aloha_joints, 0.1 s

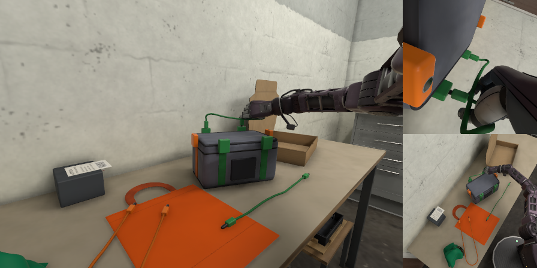R joints 115 126 -109 55 -27 43 23, 162 -777 200, 42 -83 -37, 90 43 7, 8, tips 13 28 104, 11 62 106, 6 36 61, -8 34 54, -18 33 49. Torso joints 632. Base. Camera 282 22 314, 7 -97 -22, -100 -8 1
[2.000, 2.190, -1.900, 0.958, -0.478, 0.748, 0.406, 0.10, 0.013, 0.028, 0.104, 0.011, 0.062, 0.106, 0.006, 0.036, 0.061, -0.008, 0.034, 0.054, -0.018, 0.033, 0.049, 0.632, 0.000, 0.000, 0.000]

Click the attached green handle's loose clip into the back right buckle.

[2.048, 2.181, -1.948, 0.908, -0.481, 0.766, 0.373, 0.07, 0.013, 0.028, 0.104, 0.012, 0.055, 0.105, 0.006, 0.036, 0.061, -0.008, 0.034, 0.054, -0.018, 0.033, 0.049, 0.632, 0.000, 0.000, 0.000]
